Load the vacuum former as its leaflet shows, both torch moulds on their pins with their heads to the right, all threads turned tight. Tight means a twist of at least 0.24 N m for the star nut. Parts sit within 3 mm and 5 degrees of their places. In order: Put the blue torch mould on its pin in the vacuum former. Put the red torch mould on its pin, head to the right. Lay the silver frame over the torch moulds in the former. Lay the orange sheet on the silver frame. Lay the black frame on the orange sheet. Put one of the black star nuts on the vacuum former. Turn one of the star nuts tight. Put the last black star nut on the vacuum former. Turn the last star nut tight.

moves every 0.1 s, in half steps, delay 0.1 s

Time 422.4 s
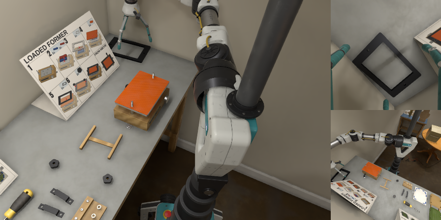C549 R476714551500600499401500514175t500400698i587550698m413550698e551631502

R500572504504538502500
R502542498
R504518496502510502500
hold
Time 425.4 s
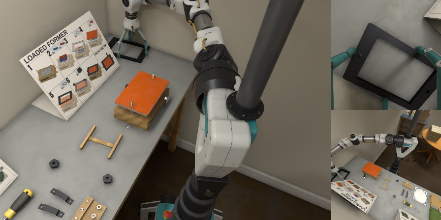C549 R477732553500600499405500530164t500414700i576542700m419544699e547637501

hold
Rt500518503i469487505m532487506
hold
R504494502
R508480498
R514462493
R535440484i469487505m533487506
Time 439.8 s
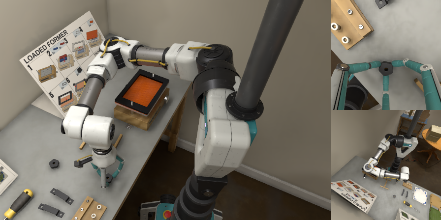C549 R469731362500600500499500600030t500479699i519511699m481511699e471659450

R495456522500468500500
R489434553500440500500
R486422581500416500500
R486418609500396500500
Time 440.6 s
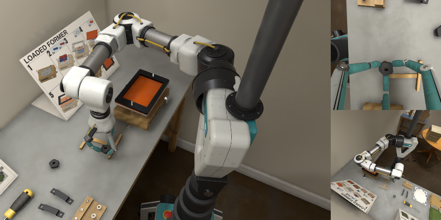C549 R466711388500600499423500564030t500480699i519511699m481511699e488641477

R531432639502378500500
R543436638502378500500
R553442635502380500500
R561450625502392500500
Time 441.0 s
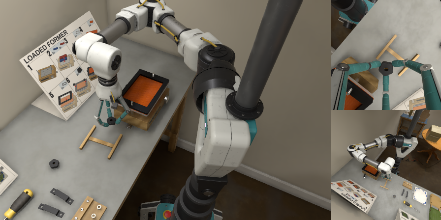C549 R470701409500600500400500508030t500480699i519511699m481511699e505636490

R564458611502412498500i487491496m514493496
R557474583502442498500
R543490558
R528498531
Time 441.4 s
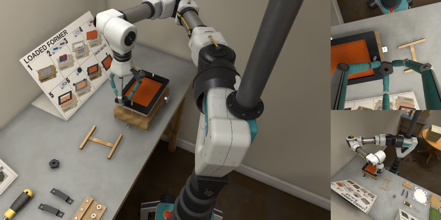C549 R481694430500600500411500454030t500480699i519511699m482511699e535631500

hold
hold
hold
hold
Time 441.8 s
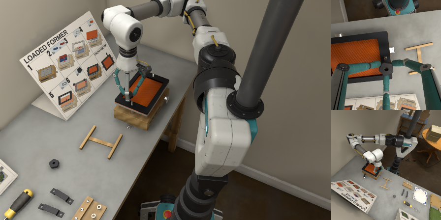C549 R483694433500600500412500452030t500480699i519511699m482512699e538631501

R504498498i485492495m512492496
R508498496
R512500493500498500500
R514500491
R516502491
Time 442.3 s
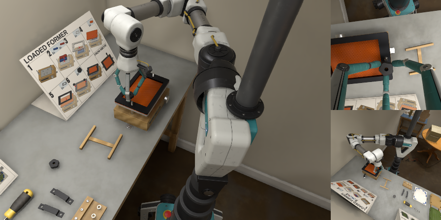C549 R484694432500600500412500452030t500480699i519511699m481511699e538631501

R514504493
R512504493
R510506495
R506506496
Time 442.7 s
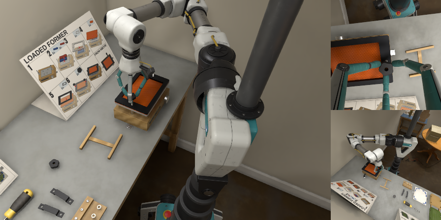C549 R486695432500600500413500451030t500480699i519511699m481511699e539631501

R504506496
R504506496
R502508496
R502510498
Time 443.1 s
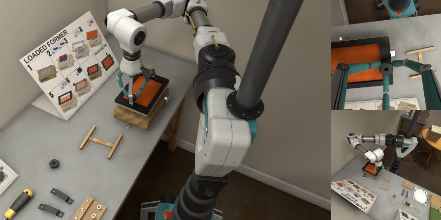C549 R486697431500600500413500451030t500480699i519511699m481511699e539631501

R502512498
R502512498
R502496498
Rt500509498i487491496m514493496
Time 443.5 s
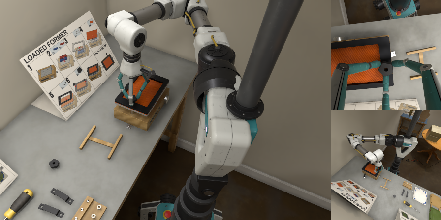C549 R486698431500600500413500451030t500479699i518511699m481511699e540632501

hold
hold
R502498496
hold
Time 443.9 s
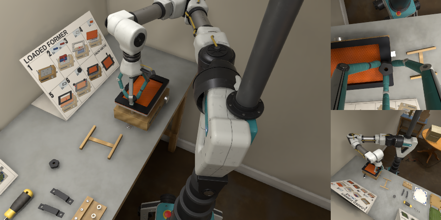C549 R486698432500600500413500451030t500479699i519511699m482511699e540632501

hold
R502496498
R502494498
R502492498
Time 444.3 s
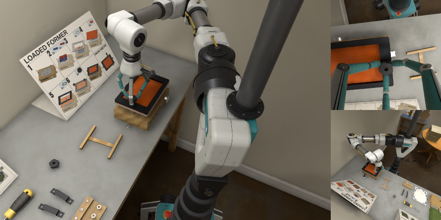C549 R486698431500600500413500451030t500479699i519510699m482511699e540632501

R502490496
hold
hold
R502496498
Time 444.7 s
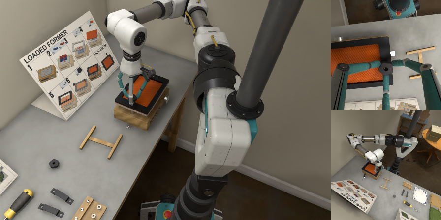C549 R486697431500600500413500451030t500479699i519510699m482511699e540632501

Ri486492495m513492495
hold
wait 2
R502498496498500502500
R502500496
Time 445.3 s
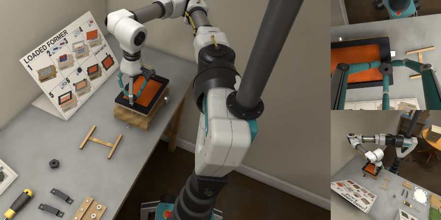C549 R486697431500600500413500451030t500479699i519510699m482511699e540631501

R502504496
R502508496
R500510496
R502512498
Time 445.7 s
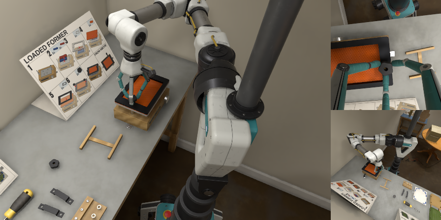C549 R486698431500600499413499451030t500479699i519510699m482511699e540632501

R502512498
R502512498
R502510496
R502508496
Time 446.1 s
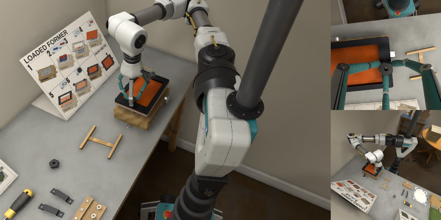C549 R486700431499600499413499451030t500479699i519511699m481511699e541632501

R502506498
R502502498
hold
R502498498
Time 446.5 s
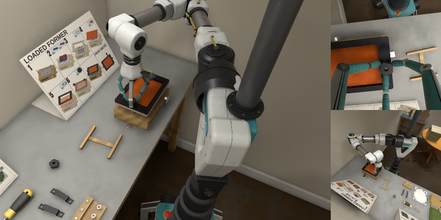C549 R486701431499600499413499451030t500479699i519511699m481511699e541632501

hold
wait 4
R502498498500550500500
R502498498500598500500t500511497i485491494m514491495
R502498498500636500500i484491494
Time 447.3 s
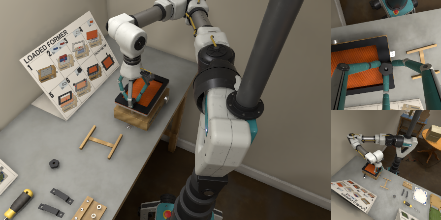C549 R486701431499600499407499463030t500479699i519510699m482511699e541632501

R502498498500648500500
R500498498500652500500
R500498498500652500500
R500498498500654500500
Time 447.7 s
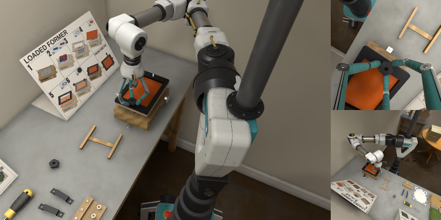C549 R486701431499600500410499544030t500479699i520510699m482511699e540633501

R500498498500654500500
R500498500500654500500i483493495
R500498500500654500500
R500498500502654500500e506492504
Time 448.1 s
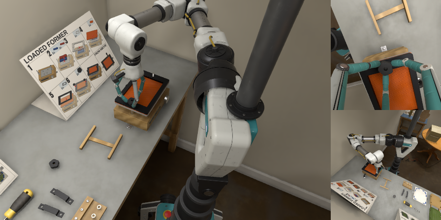C549 R486701431500600500488500599030t500478699i518510699m481510699e540633501

R502498500502654498500
R502498500502652500500i486493495
R502498500500652500500
R502498502500654500500
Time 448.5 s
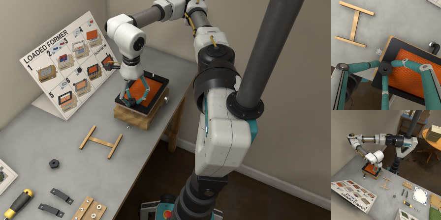C549 R486701431500600500569500573030t500478699i518510699m481510699e540633501

R502498502500654500500
R504498500502654500500
R504498500502654498500
R504498500502654498500
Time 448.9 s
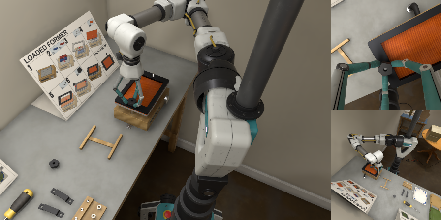C549 R486701431500600500600500504030t500478699i517511699m480510699e540633501

R504498500500654498500t500513497i488491496m516492495
R504498500500654500500
R504498500502654500500
R504498498502652500500t500511497i487490495
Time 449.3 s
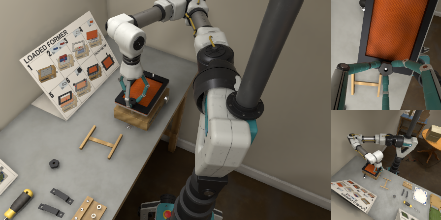C549 R486702431500600499567499426030t500480699i518511699m480511699e541633501

R504498498500652498500
R504498498500652498500e510492503
R504498498500646500500
R504498498500606500500
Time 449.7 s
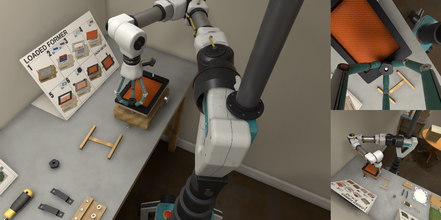C549 R486702431500600499476499403030t500480699i519511699m481512699e541633501

R504498498500558500500i485490494m515489495
hold
hold
hold
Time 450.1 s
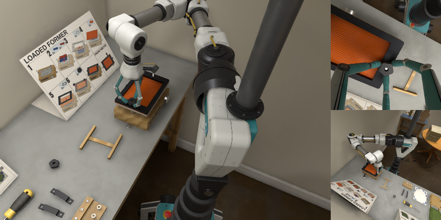C549 R486702431500600499452499412030t500480699i519511699m481512699e541632501

hold
R504498498500496500500t500505499i492495498m507495498
R504498498500484500500t500499500i500500501m500500501
R504498498500444500500i501500500m499500500
R502498498500400500500t500498500i502500500m499501500
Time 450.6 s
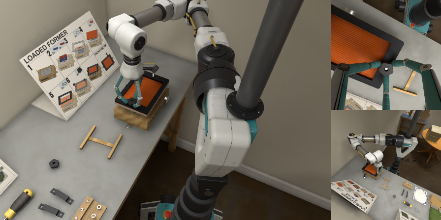C549 R486702431500600499456499410032t500479699i520512700m480512700e541632501

R500498498500366500500t500498500i502500499m499501499
R500498496500352500500t500497500i502501499m499502499
R502498496500348500500i502501500
R502498496500346502500i501501500
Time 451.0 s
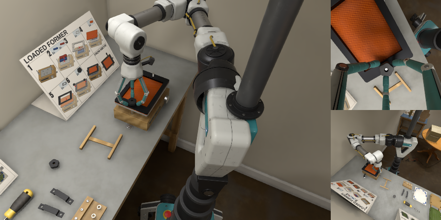C549 R486702431501600499528499404037t500476699i522512699m478513699e540633501

R502496498500346502500t500498500
R502496498500346502500
R502496496500346500500i501500500e506494504
R502498496500346500500t500499500
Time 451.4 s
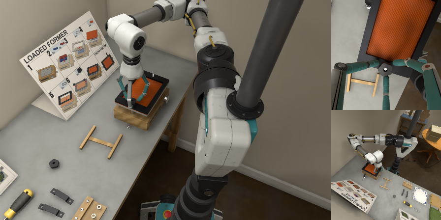C549 R486701431501600499587499451040t500474699i522513699m477514699e540633501

R500498496500346500500
R502498498500346502500
R502498498500346502500i500501500m499499500
R502496498500346502500
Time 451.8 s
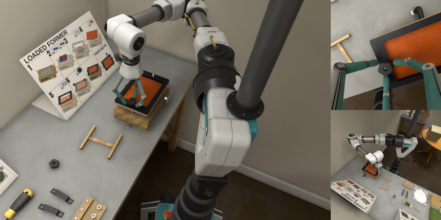C549 R486702431501600500593499536041t500473699i523513699m477514699e539633501

R502496496500346500500
R502498496500346500500
R502498496500346500500
R502498498500346500500
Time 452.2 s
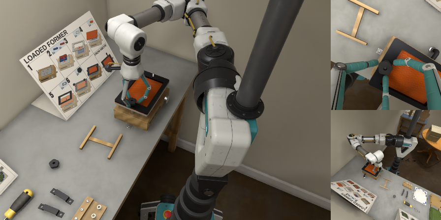C549 R486701431500600501531499595041t500473699i523514699m477513699e539633501

R502496498500346500500
R502496498500346500500e516490505
R502496498500346500500
R502498498500346500500
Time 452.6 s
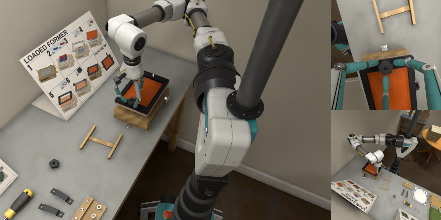C549 R486701431500600501446499584041t500473699i523514699m477513699e540633501

R502498498500346500500
R502498498500346500500
R502498498498346500500
R502498498500354500500
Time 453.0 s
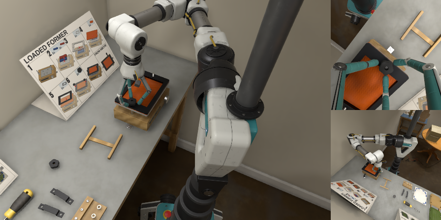C549 R486701431499600500400499501041t500473699i523514699m477513699e541633501

R502498498500396500500
R502498496500442500500
hold
hold
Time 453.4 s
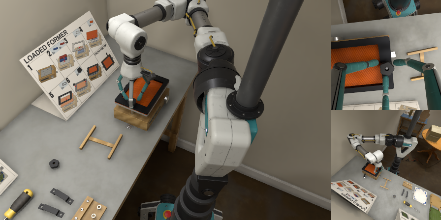C549 R486701431500600499414499449041t500473699i523514699m477513699e541633501

hold
hold
R502496498500502500500t500504500i496498500m503499500
R502496498500506500500
R500498498500518500500t500504500i497498500
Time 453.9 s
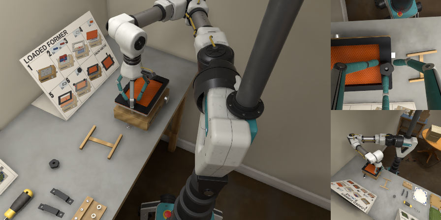C549 R486701431500600499416499446040t500474699i523513699m477513699e541633501

R500498498500534500500t500504500i501500500m503498500
R500498496502572500500t500504500
R502498496502608500500t500500501
R502498496500634500500t500503499i494497499m502499500
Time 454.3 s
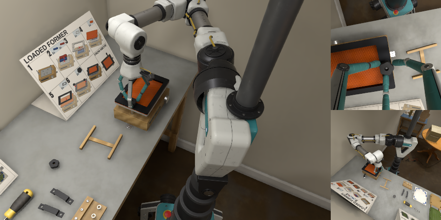C549 R486701431500600500404500470034t500478700i522512699m480511699e540633501

R500498496500646500500t500509497i488494497m508496498
R500498496500650500500t500514495i484491495m513492495e508490504
R500498496502652500500t500509497i490495497m508494497
R498498496502652500500i490495497
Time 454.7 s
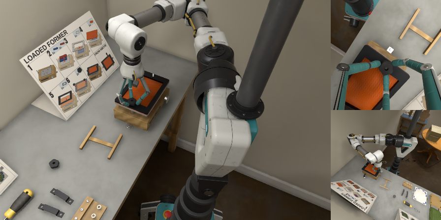C549 R486701431500600500408500540031t500479699i520511699m482511699e540633501

R498498498500652500500t500510497i489494497m509494497
R498496498500652500500t500511496i488493496m511493496
R498496500500652500500t500513496i487493496m513492496
R498498500502652500500
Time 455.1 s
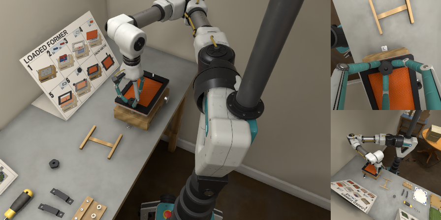C549 R486701431500600500472500596031t500479699i519511699m481510699e539633501

R498496500502652500500
R500496500502652500500t500512497i488492496
R500496502502652500500
R500498502502652500500
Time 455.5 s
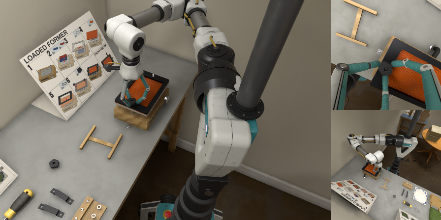C549 R486701431501600500564499577030t500479699i518511699m480510699e539633501

R500498502502652500500
R500498502502652500500
R502496502502652500500t500512497i489491496m515492495
R502496502502652500500e516490505
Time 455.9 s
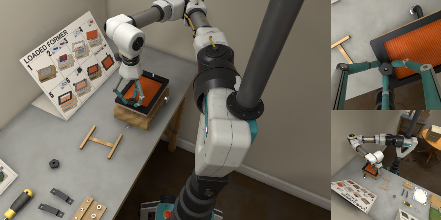C549 R486702431501600500599499512030t500479699i518511699m480510699e539633501

R504498502502652500500
R504498502502650500500
R504498502500650500500
R504498500500652500500i489489496m515490495
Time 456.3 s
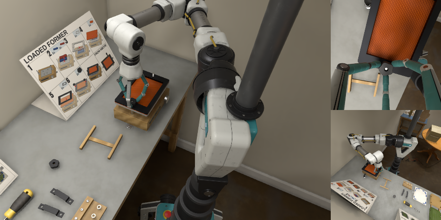C549 R486702431501600499566499425030t500480699i519511699m481511699e540632501

R504498500500652500500
R504498500502652500500
R504498498502644498500
R504498498502604500500i486490495m513489495
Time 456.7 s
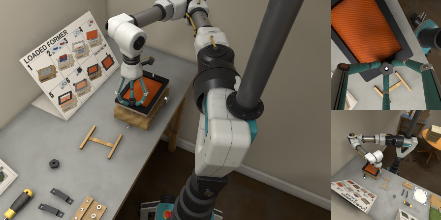C549 R486702431500600499496499400030t500480699i520511699m482512699e541633501

R504498498500558500500
hold
hold
hold
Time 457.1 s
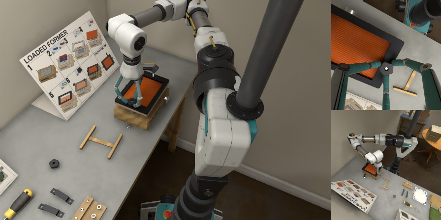C549 R486702431500600499452499412030t500480699i520511699m482511699e541633501

hold
R504496498500496500500t500505499i493495498m506494498
R504496498500484500500t500501500i500500501m500500501
R504498498500444500500t500499500i501500500m499501500
R502498498500400500500t500498500i502500500m499501500
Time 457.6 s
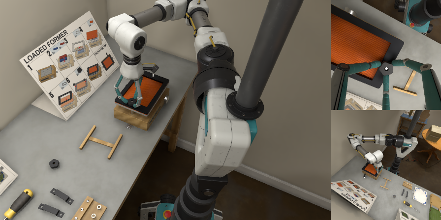C549 R486701431500600499456499410032t500479699i520512700m480512700e541633501

R502498498500366500500t500497500i502501499m499501499
R502498498500352500500t500497500i503501500
R502498496500348502500i502501500m499501499e504494500
R502496496500346502500i501500500
